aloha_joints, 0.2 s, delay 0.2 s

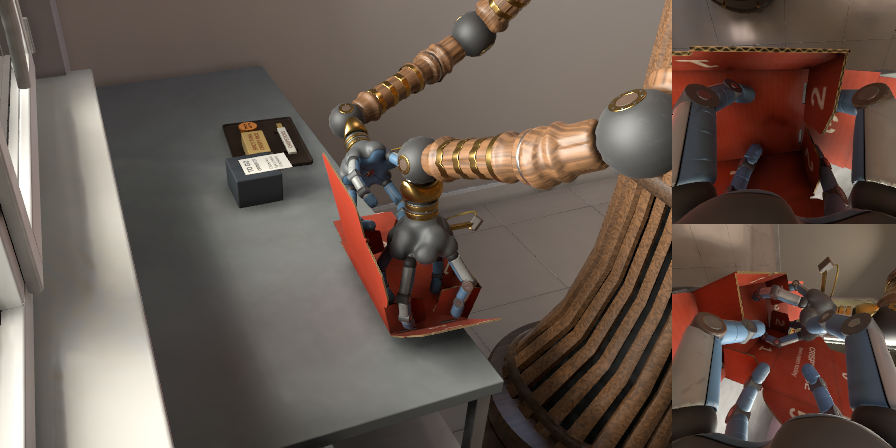R joints 73 40 -101 83 119 -64 -50, 593 -103 912, 4 97 -26, 74 15 66, 83, tips 0 -48 177, 54 0 179, 0 54 179, -47 2 177. L joints 25 71 -118 92 65 -75 31, 598 85 820, 0 18 -98, -69 72 13, 111, tips 0 66 179, 66 1 179, -1 -65 178, -67 0 179. Torso joints 479. Base. Camera 1089 982 1675, -28 -78 -56, -94 33 0
[0.431, 1.236, -2.056, 1.597, 1.135, -1.301, 0.540, 0.57, 0.000, 0.066, 0.179, 0.066, 0.001, 0.179, -0.001, -0.065, 0.178, -0.067, 0.000, 0.179, 1.268, 0.692, -1.767, 1.451, 2.079, -1.117, -0.874, 0.42, 0.000, -0.048, 0.177, 0.054, 0.000, 0.179, 0.000, 0.054, 0.179, -0.047, 0.002, 0.177, 0.479, 0.000, 0.000, 0.000]

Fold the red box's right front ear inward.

[0.432, 1.236, -2.053, 1.599, 1.136, -1.306, 0.539, 0.57, 0.000, 0.066, 0.179, 0.071, 0.000, 0.180, 0.000, -0.065, 0.179, -0.066, 0.000, 0.179, 1.271, 0.684, -1.763, 1.443, 2.090, -1.129, -0.878, 0.54, 0.000, -0.068, 0.180, 0.058, 0.000, 0.179, 0.000, 0.057, 0.179, -0.068, -0.001, 0.180, 0.478, 0.000, 0.000, 0.000]
